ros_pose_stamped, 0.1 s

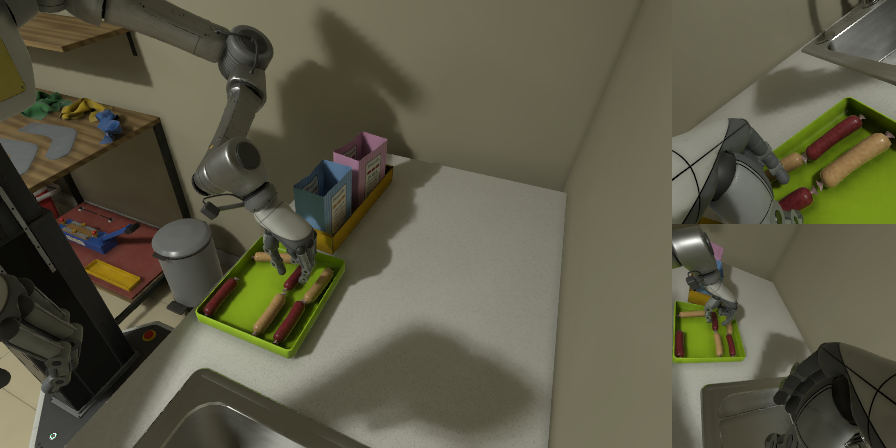R 580 -239 271, 0 0 -100, 70 71 0, 31, tips 15 27 134, 25 74 136, 6 74 135, -11 75 132. L 619 145 39, -1 -3 -100, -100 3 1, 18, tips 15 -27 134, 17 -74 136, 6 -47 81, -11 -44 71. Base. Camera 929 -298 607, -33 69 -64, 91 42 -1
right_pose: {position: {x: 0.5796, y: -0.2395, z: 0.2710}, orientation: {x: 0.380, y: 0.925, z: -0.001, w: 0.002}}
right_gripper: {position: 0.0308}
right_thumb: {thumb_x: 0.0147, thumb_y: 0.0273, thumb_z: 0.1341}
right_index: {index_x: 0.0246, index_y: 0.0744, index_z: 0.1357}
right_middle: {middle_x: 0.0064, middle_y: 0.0741, middle_z: 0.1350}
right_ring: {ring_x: -0.0114, ring_y: 0.0748, ring_z: 0.1315}
left_pose: {position: {x: 0.6192, y: 0.1454, z: 0.0385}, orientation: {x: 0.697, y: -0.717, z: 0.008, w: 0.012}}
left_gripper: {position: 0.0176}
left_thumb: {thumb_x: 0.0147, thumb_y: -0.0270, thumb_z: 0.1342}
left_index: {index_x: 0.0169, index_y: -0.0745, index_z: 0.1355}
left_middle: {middle_x: 0.0063, middle_y: -0.0473, middle_z: 0.0807}
left_ring: {ring_x: -0.0111, ring_y: -0.0438, ring_z: 0.0713}
base: {forward: 0.0000, left: 0.0000, turn_left: 0.000}

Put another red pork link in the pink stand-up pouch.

right_pose: {position: {x: 0.5795, y: -0.2395, z: 0.2710}, orientation: {x: 0.380, y: 0.925, z: -0.001, w: 0.001}}
right_thumb: {thumb_x: 0.0145, thumb_y: 0.0276, thumb_z: 0.1341}
right_index: {index_x: 0.0246, index_y: 0.0744, index_z: 0.1356}
right_middle: {middle_x: 0.0064, middle_y: 0.0737, middle_z: 0.1350}
right_ring: {ring_x: -0.0114, ring_y: 0.0743, ring_z: 0.1315}
left_pose: {position: {x: 0.6189, y: 0.1452, z: 0.0206}, orientation: {x: 0.697, y: -0.717, z: 0.011, w: 0.011}}
left_gripper: {position: 0.0178}
left_thumb: {thumb_x: 0.0150, thumb_y: -0.0268, thumb_z: 0.1342}
left_index: {index_x: 0.0166, index_y: -0.0738, index_z: 0.1355}
left_middle: {middle_x: 0.0067, middle_y: -0.0472, middle_z: 0.0801}
left_ring: {ring_x: -0.0111, ring_y: -0.0438, ring_z: 0.0709}
base: {forward: 0.0000, left: 0.0001, turn_left: 0.000}
